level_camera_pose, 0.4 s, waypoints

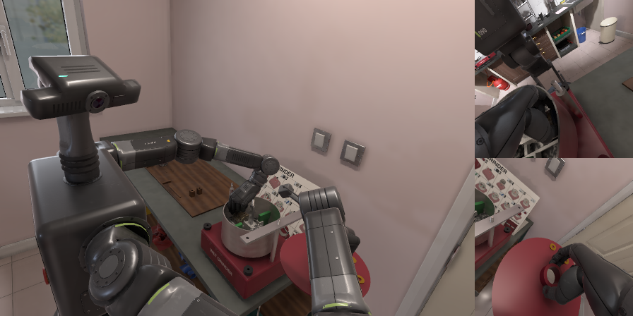R 251 469 473, 0 100 0, 79 0 61, 41, tips 15 17 124, 24 73 125, 6 74 125, -10 43 56, -22 42 51. L 52 624 846, -4 99 15, 79 -5 60, 15, tips 15 -26 124, 15 -68 125, 7 -44 66, -10 -40 59, -21 -40 53. Base. Camera 812, 4 43 90, 100 -8 0
R563617368500600500579500561041t500500500i500500500m500500500r500500500l500500500 L513656461496599515579495560015t500500500i500500500m500500500r500500500l500500500 B500500500

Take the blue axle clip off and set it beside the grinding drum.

R563617368500600500579500561026t502530492i498485497m500485496 L513654461496599515580494560001t504461483i507540480m500499497r500499498l500499499
